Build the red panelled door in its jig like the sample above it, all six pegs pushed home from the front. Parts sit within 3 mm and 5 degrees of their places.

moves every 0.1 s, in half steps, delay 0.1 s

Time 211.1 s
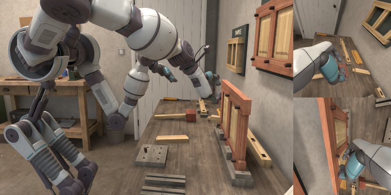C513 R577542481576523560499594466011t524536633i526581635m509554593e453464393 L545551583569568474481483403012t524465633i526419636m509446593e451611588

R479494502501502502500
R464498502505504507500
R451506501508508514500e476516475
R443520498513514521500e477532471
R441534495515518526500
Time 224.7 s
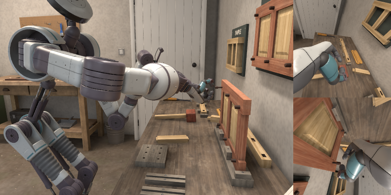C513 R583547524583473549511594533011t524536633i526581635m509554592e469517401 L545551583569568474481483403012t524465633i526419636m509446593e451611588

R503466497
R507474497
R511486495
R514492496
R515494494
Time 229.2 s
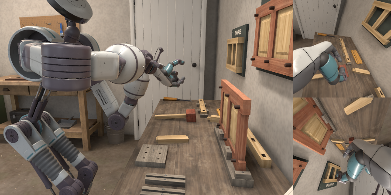C513 R542526520583473549511594533040t520517647i522600649m509554592e450508384 L545550583569568474480483403012t524465633i526419636m509446593e451611587

hold
hold
hold
hold
hold
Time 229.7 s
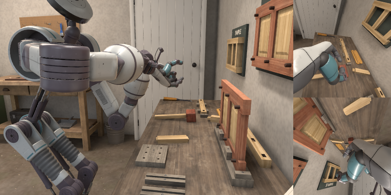C513 R541526520583472549511594533042t522515648i522601649m509554592e450509384 L545550583569568474481483403012t524465633i526419636m509446593e451611587

hold
hold
hold
hold
hold
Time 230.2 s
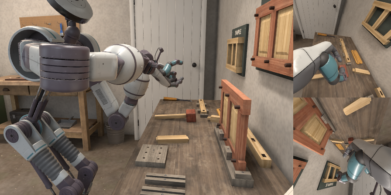C513 R541526520583472549511594533042t522515648i522601649m509554592e450509384 L545550583569568474481483403012t524465633i526419636m509446593e451611587

done
